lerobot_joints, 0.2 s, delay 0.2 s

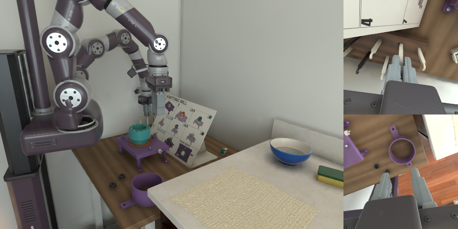R joints 10 -7 18 120 0 49 -10, 330 -232 353, -1 0 -100, 1 -100 0, 36. L joints 22 40 22 91 -1 27 -94, 449 345 139, 1 1 -100, -96 -30 -1, 7. Torso joints 778. Base. Camera 84 -978 599, 35 88 -32, 93 -37 1
{"right_j1.pos": 9.6, "right_j2.pos": -6.8, "right_j3.pos": 17.9, "right_j4.pos": 120.0, "right_j5.pos": 0.3, "right_j6.pos": 49.2, "right_j7.pos": -10.1, "right_grip.pos": 39, "left_j1.pos": 21.7, "left_j2.pos": 39.9, "left_j3.pos": 21.8, "left_j4.pos": 90.8, "left_j5.pos": -0.7, "left_j6.pos": 26.6, "left_j7.pos": -93.9, "left_grip.pos": 7, "t1.pos": 777.8, "forward.pos": 0.0, "left.pos": 0.0, "turn_left.pos": 0.0}

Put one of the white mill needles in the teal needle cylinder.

{"right_j1.pos": 9.6, "right_j2.pos": -6.8, "right_j3.pos": 17.9, "right_j4.pos": 119.9, "right_j5.pos": 0.3, "right_j6.pos": 49.2, "right_j7.pos": -10.1, "right_grip.pos": 39, "left_j1.pos": 15.1, "left_j2.pos": 24.9, "left_j3.pos": 21.0, "left_j4.pos": 101.6, "left_j5.pos": -0.2, "left_j6.pos": 32.4, "left_j7.pos": -51.0, "left_grip.pos": 0, "t1.pos": 777.7, "forward.pos": 0.2, "left.pos": 0.1, "turn_left.pos": 0.0}
